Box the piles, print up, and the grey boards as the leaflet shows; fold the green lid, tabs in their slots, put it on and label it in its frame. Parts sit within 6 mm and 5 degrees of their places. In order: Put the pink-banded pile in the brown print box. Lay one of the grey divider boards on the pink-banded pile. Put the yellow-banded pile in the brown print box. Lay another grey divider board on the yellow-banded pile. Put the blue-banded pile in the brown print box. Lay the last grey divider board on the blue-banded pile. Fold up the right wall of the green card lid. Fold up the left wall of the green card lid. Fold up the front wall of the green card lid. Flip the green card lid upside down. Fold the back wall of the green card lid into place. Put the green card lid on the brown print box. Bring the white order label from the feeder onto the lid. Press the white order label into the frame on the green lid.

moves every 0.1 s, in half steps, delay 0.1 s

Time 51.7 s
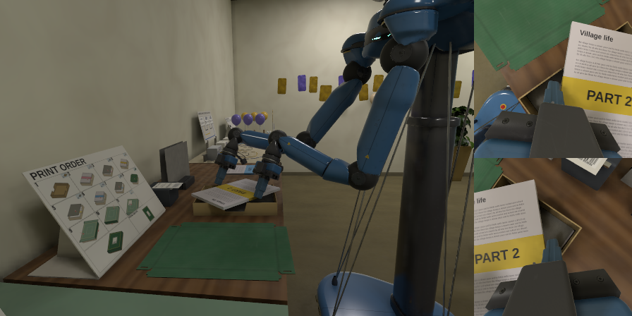C511 R476583530462587467435500576000e578542550 L516583484462587467435500576000e599557457

R514500488 L489500514
R510502490 L492500510500500500500
R510500490 L492498508
R512488492496504496500 L488486504502506502500
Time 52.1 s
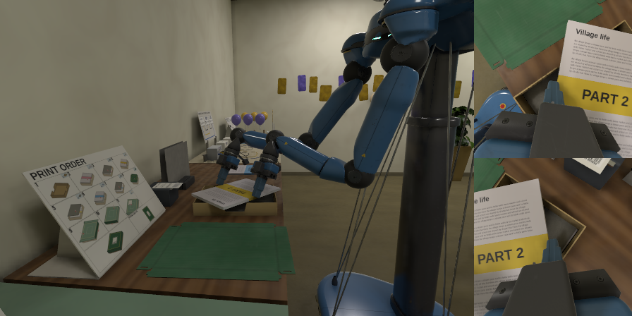C511 R478582529461586469435498576000e580543549 L514583486463587466435502576000e596556459

R516476495496510496500 L484474503504514502500
R522480501498518498500 L476474499504522504500
R530490507496526498500 L472486495504530504500
R536498507496532498500 L468492493504536504500
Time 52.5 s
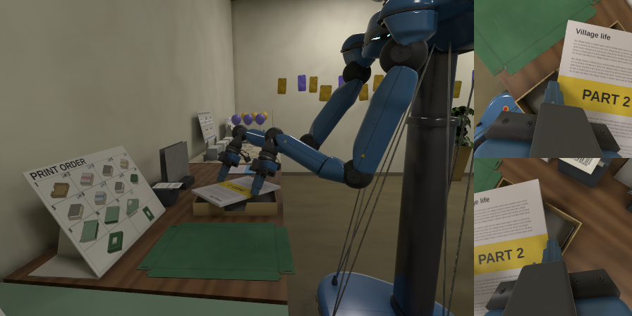C511 R479579530458587473442498582000e582545549 L512580484461587469441503581000e596556458

R534498505496534498500 L466492495504538504500
R534500501496532498500 L464492497504536504500
R534500501496532498500 L464492499504536504500
R536498499496534498500 L464492503504536504500
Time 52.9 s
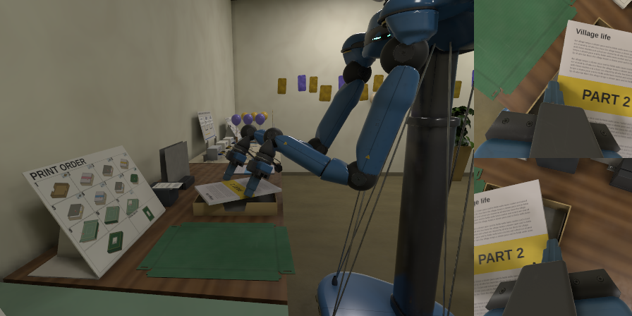C511 R486579534452586484465498594000e591550548 L506580481455587480464503593000e597557455

R536496497494534498500 L464494505504536504500
R534498493494532498500 L464494507504538504500
R534498491496532498500 L466492511504536504500
R530498489496528498500 L470492513506532502500
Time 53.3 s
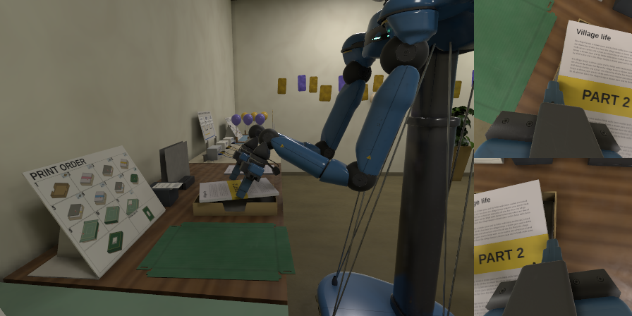C511 R493579536450586497490498600000e598553547 L499580480452587492489502599000e595557453

R526498487496522500500 L476494513506528502500
R514496488494512500500
R506496488494504500500 L496494512504508502500
L500494514504504502500
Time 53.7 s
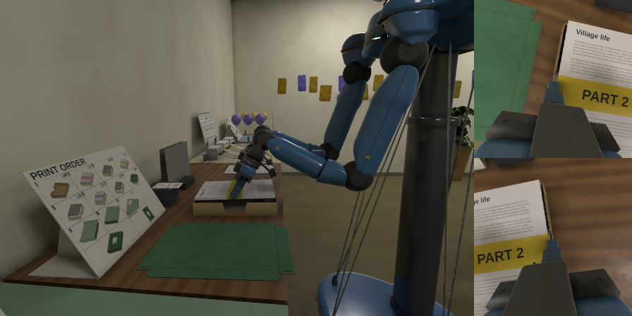C511 R498579536450586505508498600000e602554545 L494580480451587501506502600000e593556453

hold
R500498486 L500496512
R500508486496498502500 L502508510504502504500
R501522484496498504500 L504520510504502506500
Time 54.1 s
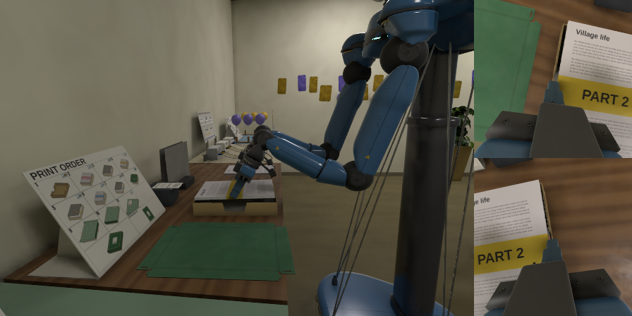C511 R498580537450587506508498600000e602554545 L494580480451587501507502600000e593556453

R502530486494498504500 L504528510
R500530486 L502530512
R500530486 L500530512
R500528486 L500528512
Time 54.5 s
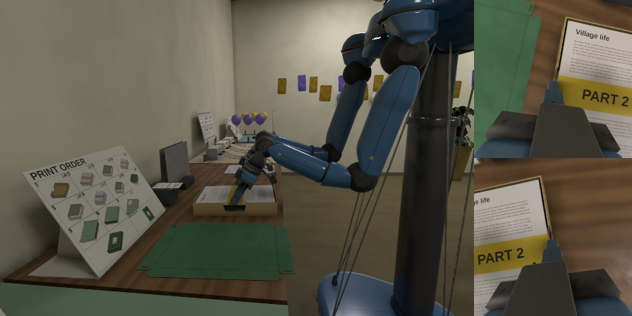C511 R498586536449586505508499600000e605555546 L494586480449586501507502600000e596557452

R500516486 L500516512
hold
R500496488
hold
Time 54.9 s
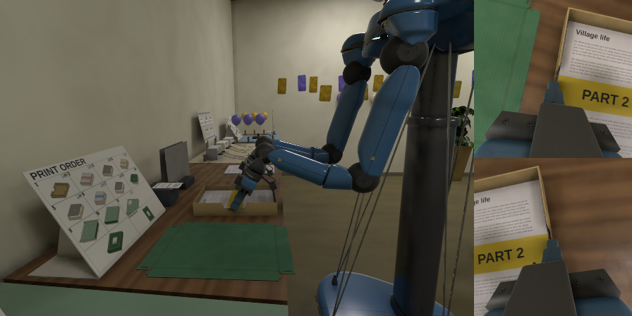C511 R498591536449586505508499600000e606556546 L494591480449586501507503600000e597557451

L502496512
R500496496 L502496506
R500492506 L500494498
R500478514 L500486488
R501460522498498500500 L501476480
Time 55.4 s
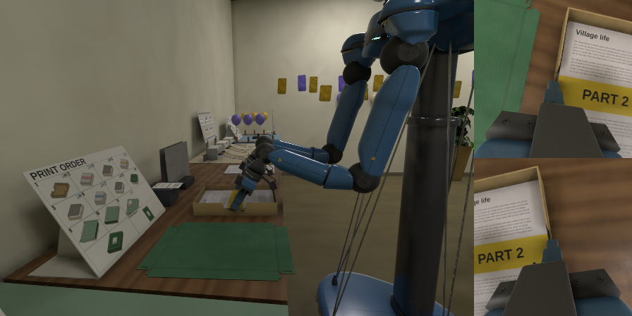C511 R498590537448585504508500600000e606556546 L494591479449586503507501600000e597557451

R493436528500492496500 L505462478
R483418531502482492500 L509450480500502500500
R472418545504470486500 L521454469500508498500
R462430559505458482515 L534464457500512496500
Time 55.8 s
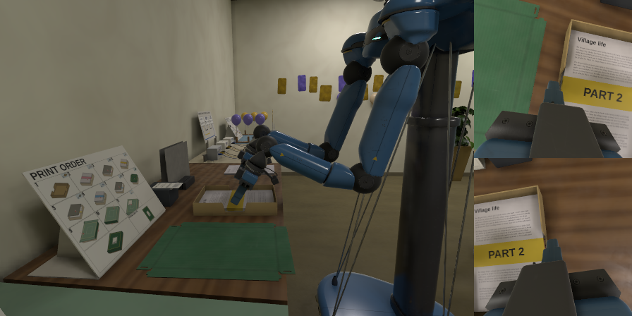C511 R496577542450587500500500600000e600554548 L495583475449586504508501600000e597557450

R454434568503450484500 L548476446500514494500
R454432568500446488500 L556488440500516494500
R456430568496446490500 L558492436500518496500
R456430566494446494500 L560492436500520498500
